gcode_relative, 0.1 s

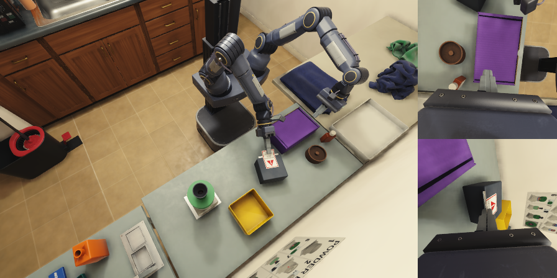R 585 -221 89, 79 -35 -50, 46 -20 86, 0. L 583 59 166, 0 -34 -94, -100 1 0, 0. Base. Camera 734 -656 956, -38 24 -89, 56 83 -1

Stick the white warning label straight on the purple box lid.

T1 G91 G1 X0.0 Y0.0 Z0.0 A0.0 B0.0 C0.0 S0.0
